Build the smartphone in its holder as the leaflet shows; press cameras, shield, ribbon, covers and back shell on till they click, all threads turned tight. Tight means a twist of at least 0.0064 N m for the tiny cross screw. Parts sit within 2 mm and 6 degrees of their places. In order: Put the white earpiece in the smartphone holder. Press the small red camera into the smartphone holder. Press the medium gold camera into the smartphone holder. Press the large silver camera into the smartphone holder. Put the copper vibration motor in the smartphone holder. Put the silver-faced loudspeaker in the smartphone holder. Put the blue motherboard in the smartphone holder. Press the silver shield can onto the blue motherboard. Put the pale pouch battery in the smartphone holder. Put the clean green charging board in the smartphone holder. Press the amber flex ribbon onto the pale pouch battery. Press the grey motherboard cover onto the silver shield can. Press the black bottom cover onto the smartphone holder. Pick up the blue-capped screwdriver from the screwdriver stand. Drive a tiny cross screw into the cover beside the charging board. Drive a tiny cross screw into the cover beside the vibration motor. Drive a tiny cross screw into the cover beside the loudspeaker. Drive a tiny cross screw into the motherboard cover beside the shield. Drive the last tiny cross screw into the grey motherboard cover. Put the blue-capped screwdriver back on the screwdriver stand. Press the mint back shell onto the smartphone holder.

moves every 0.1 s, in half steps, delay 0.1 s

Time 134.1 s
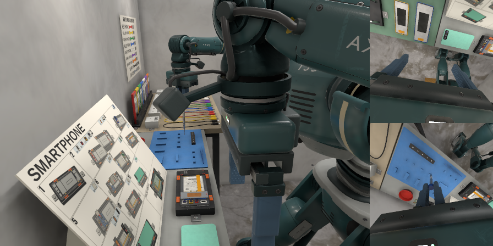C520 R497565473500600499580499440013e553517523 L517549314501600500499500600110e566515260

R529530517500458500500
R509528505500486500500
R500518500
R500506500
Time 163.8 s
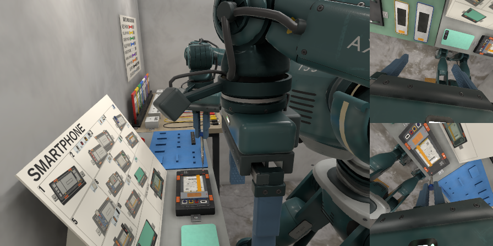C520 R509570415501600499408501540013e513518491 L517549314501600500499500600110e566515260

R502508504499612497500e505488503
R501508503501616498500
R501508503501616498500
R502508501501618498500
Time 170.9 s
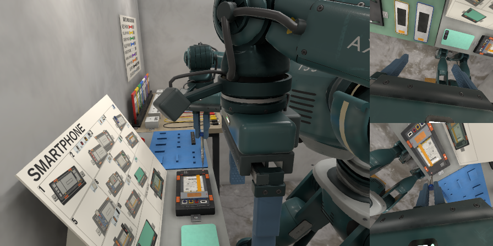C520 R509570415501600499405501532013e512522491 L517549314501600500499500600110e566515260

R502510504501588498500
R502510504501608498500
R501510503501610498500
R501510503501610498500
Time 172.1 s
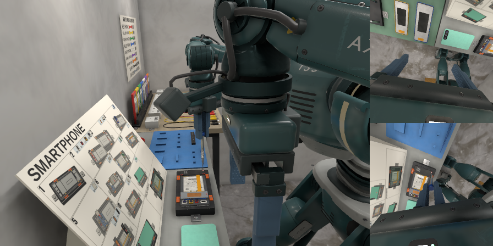C520 R509570416500600499588500548013e514515491 L517549314501600500499500600110e566515260

R502510501501610498500
R502510501501610498500e502490501
R502508501501604498500e503484502
R502504501501566498500
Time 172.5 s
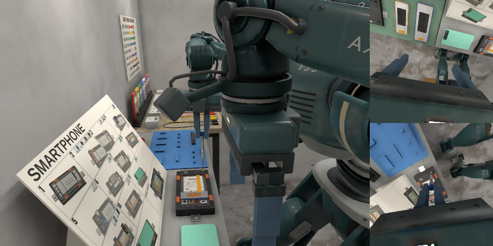C520 R509570416501600499597499478013e514512491 L517549314501600500499500600110e566515260

R500498500
R500492500
R500486500
R500488500
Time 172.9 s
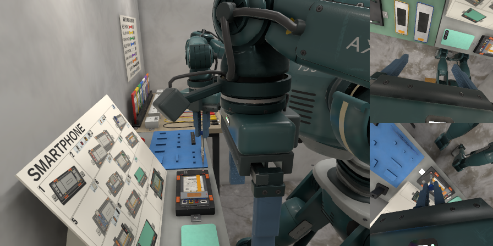C520 R509569416501600500587499451013e514510491 L517549314501600500499500600110e566515260

hold
hold
hold
R500500500500456500500
R500500500500410500500
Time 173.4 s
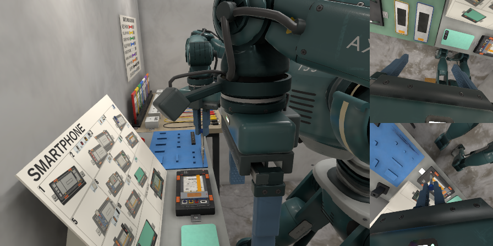C520 R509568416501600500587499451013e515510491 L517549314501600500499500600110e566515260

R497502501498394499500
R497502501498394499500e499510502
R499500502500392500500
R500498500499392502500
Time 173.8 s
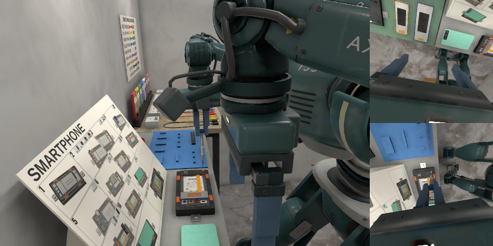C520 R509568416502600499597498523013e514513491 L517549314501600500499500600110e566515260

R500500500500394500500
R499502502500394500500
R498500499500392500500e497512498
R498500499500394500500
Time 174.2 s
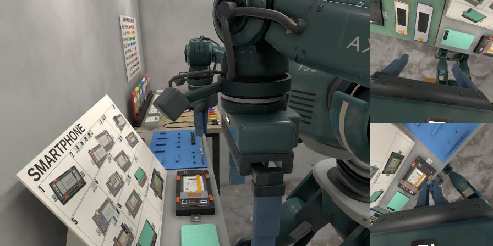C520 R509568416501600500558500581013e513517491 L517549314501600500499500600110e566515260

R498500499500392500500
R499500502500392500500e499510502
R499502502500394500500
R500506500500392500500
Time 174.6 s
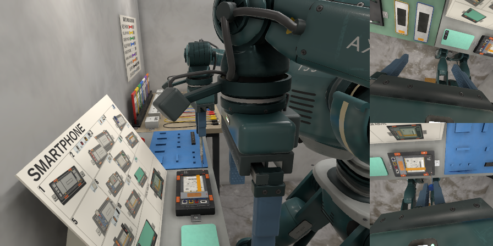C520 R509568416501600500470501595013e513519491 L517549314501600500499500600110e566515260

R498508499500392500500
R498506499500400500500e498508499
R502504501500438500500
R504504500
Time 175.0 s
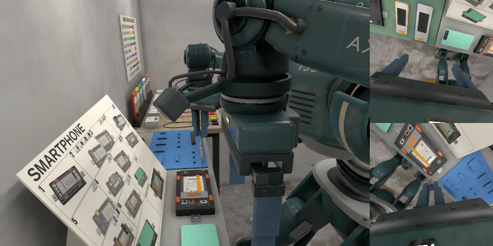C520 R508569416501600500411501545013e512522491 L517549314501600500499500600110e566515260

R503504499500496500500
R503502499
R502502501
R500502500
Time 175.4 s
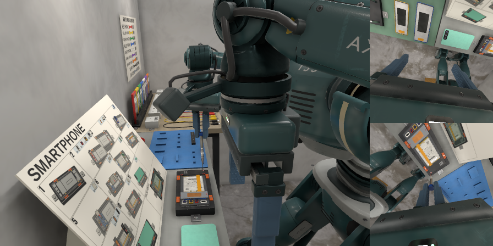C520 R509570416501600500407501536013e512523491 L517549314501600500499500600110e566515260

R500502500
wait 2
R497498501
R496496500
hold
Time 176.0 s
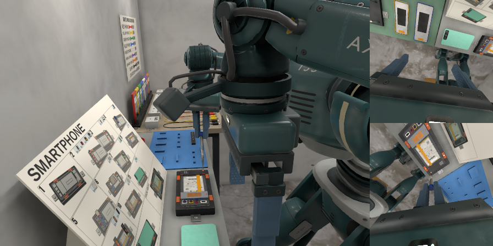C520 R509570416501600500407501536013e512523491 L517549314501600500499500600110e566515260

R503500499
R503502499
hold
R500504500
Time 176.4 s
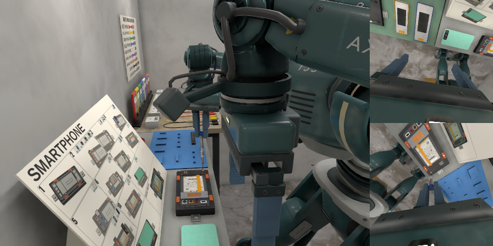C520 R509570416501600500407501536013e512523491 L517549314501600500499500600110e566515260

hold
hold
R498498499
R497496501
hold
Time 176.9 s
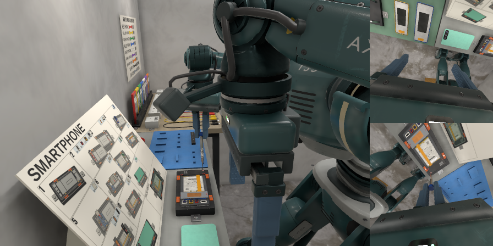C520 R509570416501600500407501536013e512523491 L517549314501600500499500600110e566515260

R503500499
R503502499
R503502499
R502504501
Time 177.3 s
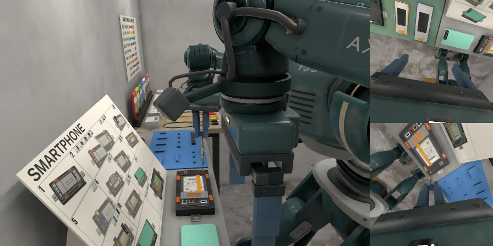C520 R509570416501600500407501536013e512523491 L517549314501600500499500600110e566515260

hold
hold
R497498501
R495496501
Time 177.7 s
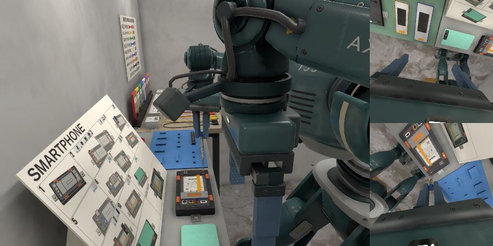C520 R509570416501600500407501536013e512523491 L517549314501600500499500600110e566515260

R497496501
R503500499
R503502499
R502504501
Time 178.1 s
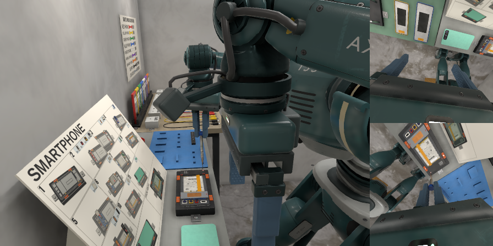C520 R509570416501600500407501536013e512523491 L517549314501600500499500600110e566515260

hold
R500502500
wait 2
R498498499
R497496498
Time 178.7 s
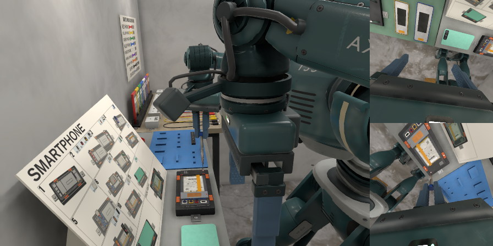C520 R509570416501600500407501536013e512523491 L517549314501600500499500600110e566515260

hold
R501500498
R503502499
R502504501
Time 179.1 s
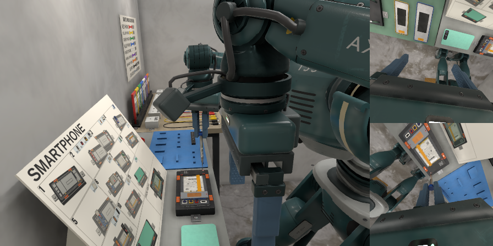C520 R509570416501600500407501536013e512523491 L517549314501600500499500600110e566515260

hold
R500502500
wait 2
R499500502
R497496501
R500496500
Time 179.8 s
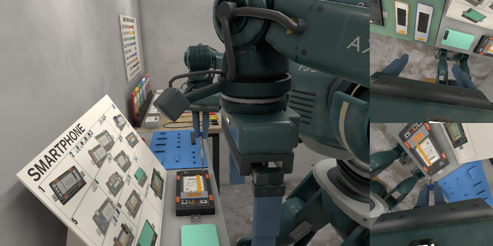C520 R509570416501600500407501536013e512523491 L517549314501600500499500600110e566515260

R503500499
R503502499
R502504501
hold
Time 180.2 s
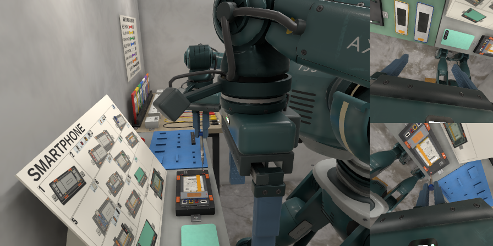C520 R509570416501600500407501536013e512523491 L517549314501600500499500600110e566515260

R500502500
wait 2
R502506501
R502508501500508500500
R503510499500546500500
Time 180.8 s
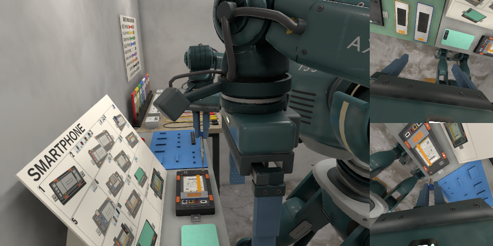C520 R509570416501600500407501536013e512523491 L517549314501600500499500600110e566515260

R503510499500588500500
R503510499501608498500e501492503
R500510500499612497500e503486502
R502510501499612497500
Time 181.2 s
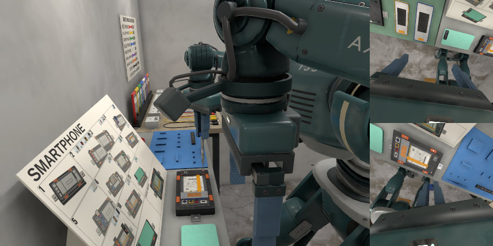C520 R510570416500600500440501580013e512522491 L517549314501600500499500600110e566515260

R502510501501612498500
R502510501501612498500
R501508503501614498500
R501508503500612500500
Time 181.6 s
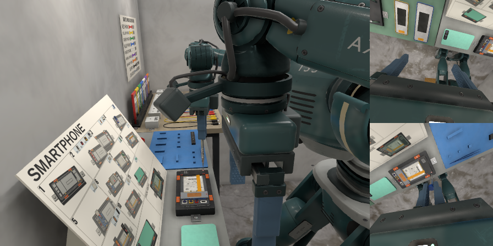C520 R510570416501600499531500595013e513519491 L517549314501600500499500600110e566515260

R502508501500612500500e503486499
R500508500501614498500
R499508502501612498500
R501508503501612498500
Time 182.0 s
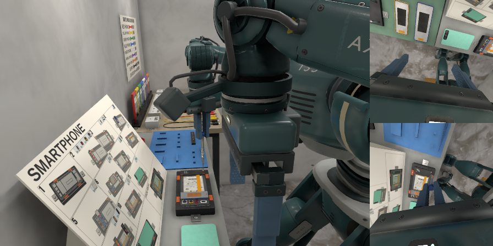C520 R510570416501600499587500549013e513517491 L517549314501600500499500600110e566515260

R502508501501612498500
R502508501501610498500e503486499
R502508501501614498500
R502508501501612498500
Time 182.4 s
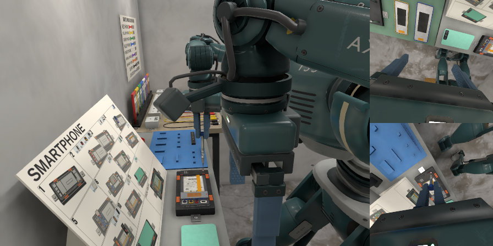C520 R509570416501600499591499458013e514514491 L517549314501600500499500600110e566515260

R502508501501612498500
R502508501501612498500
R502508501501612498500e503486499
R502508501501612498500e504480498
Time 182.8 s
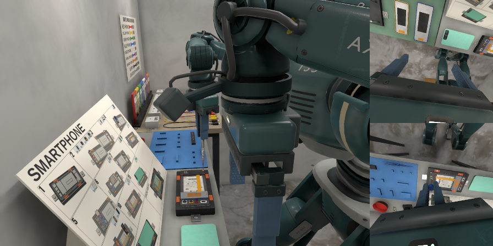C520 R509570416501600499529499404013e514512491 L517549314501600500499500600110e566515260

R502508501501612498500
R502508501501612498500
R502508501501612498500
R502508501501612498500
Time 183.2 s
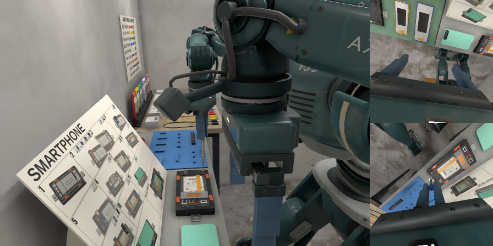C520 R509570416501600499447500415013e515508491 L517549314501600500499500600110e566515260

R502508501501604498500
R499504502501566498500
R499498502501524498500
R499490502
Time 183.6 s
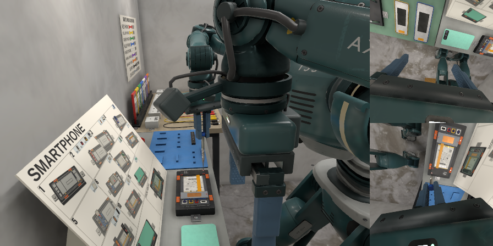C520 R509570416501600499408501460013e516505491 L517549314501600500499500600110e566515260

R500484500
hold
hold
R500500500
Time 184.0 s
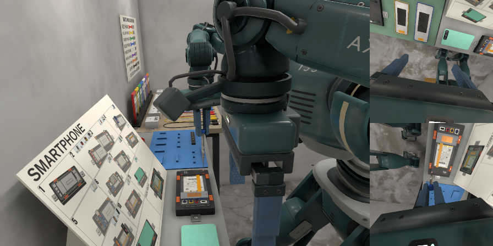C520 R509568416501600500408501461013e516504491 L517549314501600500499500600110e566515260

hold
R500498500500498500500
R499494506499492502500e508492507
R498490520499480502500
R497492545500454500500
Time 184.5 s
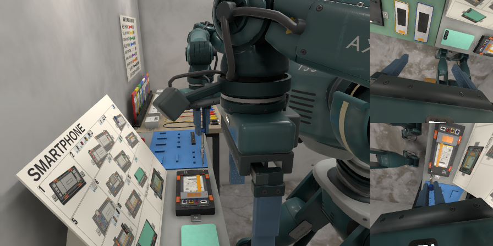C520 R509567417501600499410500456013e517504491 L517549314501600500499500600110e566515260

R494498569500430500500
R493500582500416500500
R494502585500412500500
R492502586500410500500
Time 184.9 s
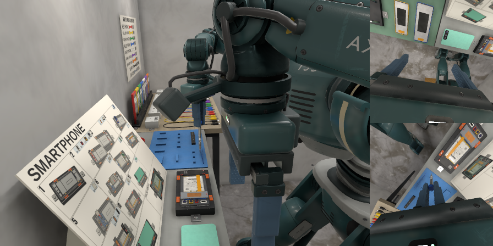C520 R508566430501600499439500421013e525509504 L517549314501600500499500600110e566515260

R492502586502408501500e568524557
R492502586502408501500
R494500585500408500500
R492500586500408500500
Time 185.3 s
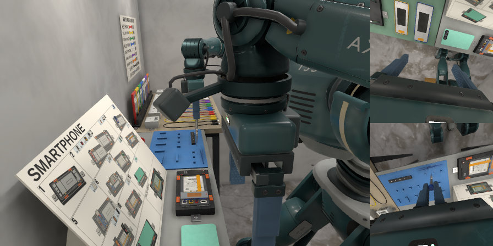C520 R506567452501600499511499401013e540516517 L517549314501600500499500600110e566515260

R491502585502408501500
R492502584502410501500
R494502585500408500500
R494508580500414500500
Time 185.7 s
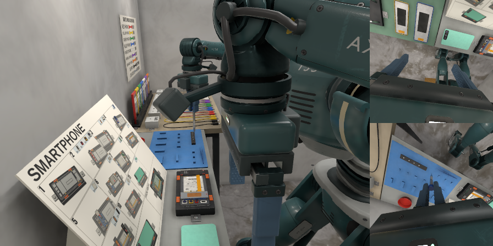C520 R505567471501600499573499431013e555522524 L517549314501600500499500600110e566515260

R493516570500424500500
R495522544500452500500
R498526515
R500518500
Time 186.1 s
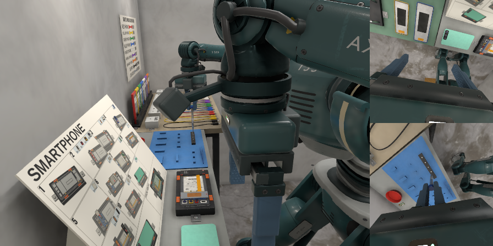C520 R504571484501600499595498470013e564526526 L517549314501600500499500600110e566515260

R499506497
hold
hold
R500504500
R500506500
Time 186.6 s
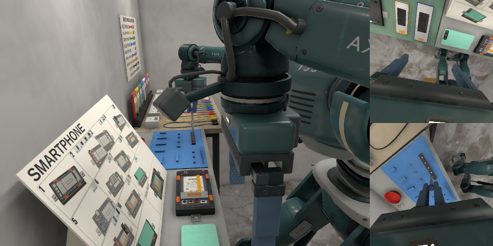C520 R503573483501600499595499470013e564526527 L517549314501600500499500600110e566515260

R500508500
R500508500
R500506500
hold
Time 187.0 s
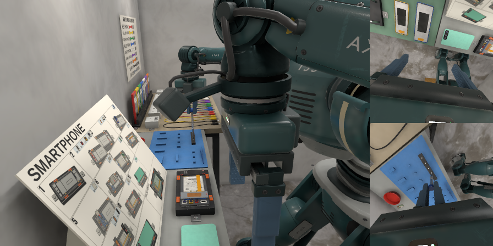C520 R503574483501600499595499470013e565526527 L517549314501600500499500600110e566515260

hold
R501486498
R500470496502494501500
R502466473502468501500
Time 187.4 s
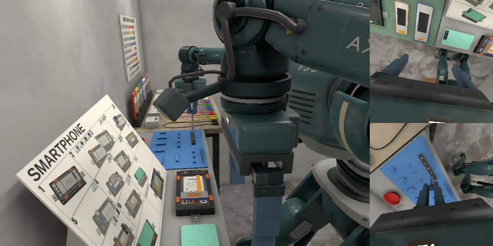C520 R504573483501600499595499470013e565526527 L517549314501600500499500600110e566515260

R504470451500438500500e470480491
R505482438500420500500
R504492430500412500500
R505500429498412499500
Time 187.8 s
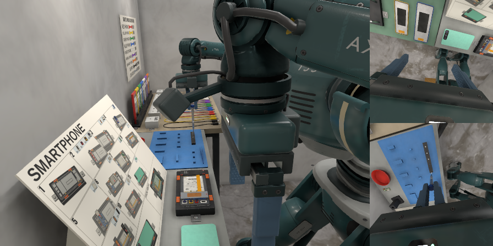C520 R504567474500600500599500511013e558523525 L517549314501600500499500600110e566515260

R504500428498410499500
R503500429500412500500
R504500428500410500500
R505500429498410499500e444482469
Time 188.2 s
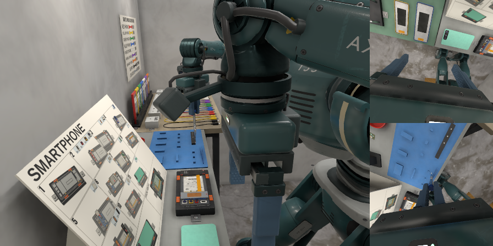C520 R505567458501600500570499572013e546520520 L517549314501600500499500600110e566515260

R505500429498412499500e444478464
R504498428499410502500
R503498429499410502500
R504500430500412500500
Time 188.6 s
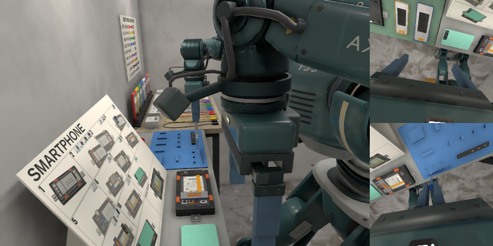C520 R506567441501600500507500600013e532516512 L517549314501600500499500600110e566515260

R504500428500410500500
R504500428500410500500e446494442
R504500428500410500500e450492440
R503500432500414500500e454500440
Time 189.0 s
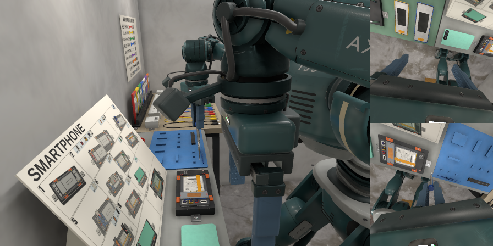C520 R507567425501600500442500581013e520515500 L517549314501600500499500600110e566515260

R503500437498420499500e462500442
R503504453498440499500e474504459
R502508473499466502500
R503510490499486502500
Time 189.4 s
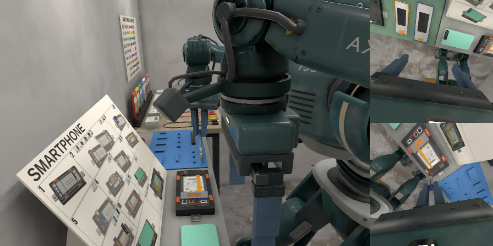C520 R508567412501600500407501536013e511515487 L517549314501600500499500600110e566515260

R505508499
R504502500
hold
R502500501
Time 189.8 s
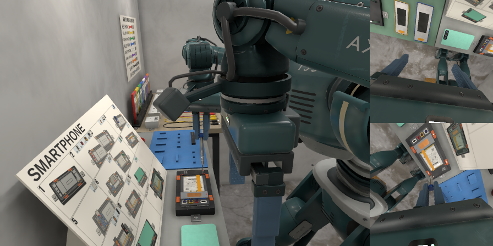C520 R509569410501600499405501530013e510516486 L517549314501600500499500600110e566515260

hold
hold
R497500501
hold
R500502500
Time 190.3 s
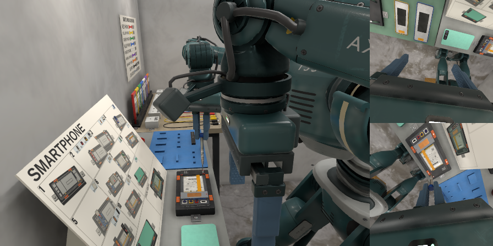C520 R509569411500600499405501530013e510516486 L517549314501600500499500600110e566515260

R503502499
R504502500
hold
R502504501
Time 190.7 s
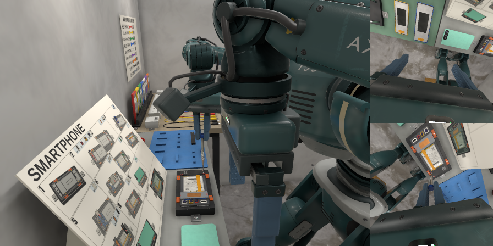C520 R509569411500600499405501530013e510516486 L517549314501600500499500600110e566515260

R500504500
hold
hold
hold
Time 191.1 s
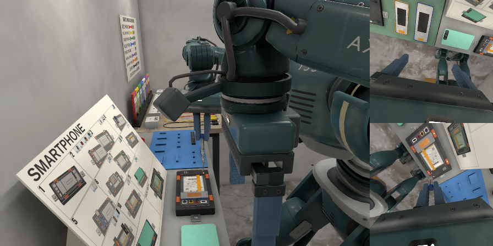C520 R509569411501600499405501530013e510517486 L517549314501600500499500600110e566515260

hold
R500502500
R498500499
R496496500
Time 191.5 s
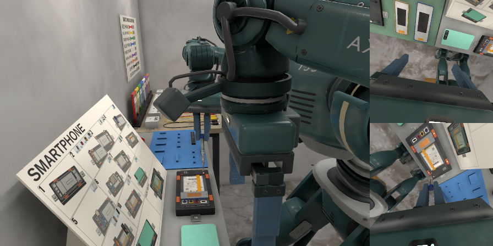C520 R509569411501600499405501530013e510517486 L517549314501600500499500600110e566515260

R496494500
R500498500
R504502500
hold
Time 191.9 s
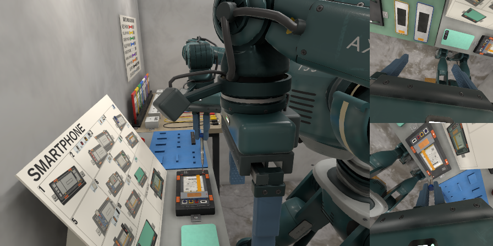C520 R509569411500600499405501530013e510516486 L517549314501600500499500600110e566515260

R502502501
R500504500
hold
hold
